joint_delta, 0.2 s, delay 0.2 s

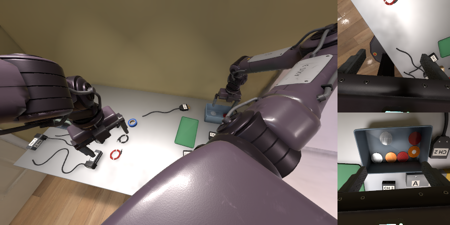R joints 19 110 -64 86 -47 22 133, 240 -667 923, 0 0 -100, -80 -60 -1, 110. L joints 154 -3 -130 112 -26 45 -151, 374 -37 1121, 0 0 -100, 0 -100 0, 110. Torso joints 788. Base. Camera 108 -56 1494, 45 -44 -78, -69 -72 0

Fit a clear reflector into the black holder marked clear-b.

R456388615368417466434445 L501501501502500499501500 B500500500
